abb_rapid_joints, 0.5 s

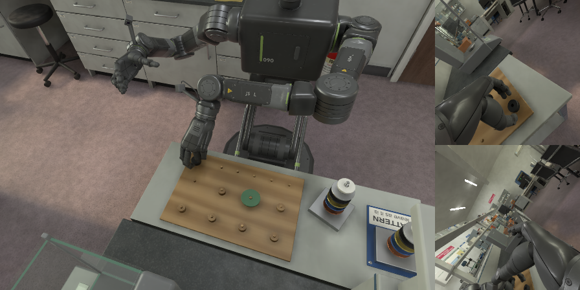R joints -25 40 61 133 110 -33 58, 378 -381 1044, 54 83 15, 83 -55 2, 96, tips 15 -12 123, 21 106 124, 4 106 125, -13 107 122, -28 104 102. L joints 103 -9 -93 84 56 -81 83, 485 -194 844, 0 0 -100, -97 25 0, 43, tips 15 -18 124, 24 -76 125, 6 -76 125, -10 -40 66, -21 -39 60. Torso joints 171. Base. Camera 925 40 1513, -58 -21 -78, -28 96 -5
T_ROB_R: MoveAbsJ [-25.5,40.1,60.6,133.1,110.4,-32.8,57.8], vmax, fine, tool0;
T_ROB_R: g_MoveTo 96.0;
T_ROB_R: Set_thumb [14.9,-12.0,123.1];
T_ROB_R: Set_index [21.1,105.6,124.2];
T_ROB_R: Set_middle [3.9,106.3,125.3];
T_ROB_R: Set_ring [-12.6,106.7,121.6];
T_ROB_R: Set_little [-28.2,104.4,102.2];
T_ROB_L: MoveAbsJ [103.0,-9.1,-92.9,83.9,56.1,-80.6,82.5], vmax, fine, tool0;
T_ROB_L: g_MoveTo 43.5;
T_ROB_L: Set_thumb [15.1,-17.6,124.4];
T_ROB_L: Set_index [23.5,-76.1,125.5];
T_ROB_L: Set_middle [6.3,-76.0,125.1];
T_ROB_L: Set_ring [-9.9,-39.8,65.7];
T_ROB_L: Set_little [-21.0,-38.7,59.8];
Set_torso [171.2];
Set_base [0.0,0.0,0.0];

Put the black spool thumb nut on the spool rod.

T_ROB_R: MoveAbsJ [-25.4,40.0,60.1,133.0,110.4,-32.8,57.5], vmax, fine, tool0;
T_ROB_L: MoveAbsJ [99.5,-9.1,-93.2,83.5,52.9,-80.4,82.5], vmax, fine, tool0;
T_ROB_L: g_MoveTo 12.0;
T_ROB_L: Set_thumb [15.6,-34.2,122.1];
T_ROB_L: Set_index [23.2,-63.9,124.2];
T_ROB_L: Set_middle [6.4,-65.2,123.8];
T_ROB_L: Set_ring [-9.9,-40.3,63.7];
T_ROB_L: Set_little [-21.0,-39.2,57.3];
Set_torso [172.9];
Set_base [0.0,0.1,0.0];
